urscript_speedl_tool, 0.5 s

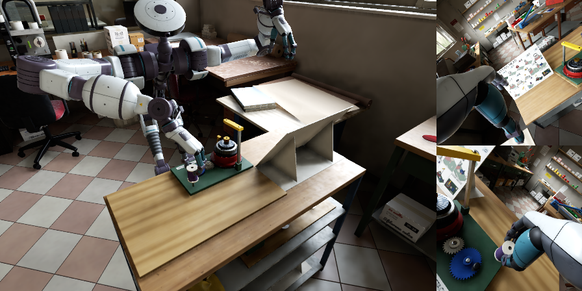R -101 618 764, 0 100 -2, 81 -1 -59, 33, tips 22 30 153, 34 83 155, 9 84 154. L 306 322 1308, 0 100 0, -49 0 87, 119, tips 21 14 152, 30 -130 154, 6 -130 154. Base. Camera 746, 0 56 83, 100 0 0

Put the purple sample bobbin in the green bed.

speedl(in_tool([0.000, 0.000, 0.025, 0.00, 0.00, 0.00]), a=5) # right
rq_move(215) # right
set_thumb([0.000, 0.000, 0.000]) # right
set_index([0.000, 0.000, 0.000]) # right
set_middle([0.000, 0.000, 0.000]) # right
speedl(in_tool([0.000, 0.000, 0.000, 0.00, 0.00, 0.00]), a=5) # left
rq_move(0) # left
set_thumb([0.000, 0.000, 0.000]) # left
set_index([0.000, 0.000, 0.000]) # left
set_middle([0.000, 0.000, 0.000]) # left
set_base([0.000, 0.000, 0.000])
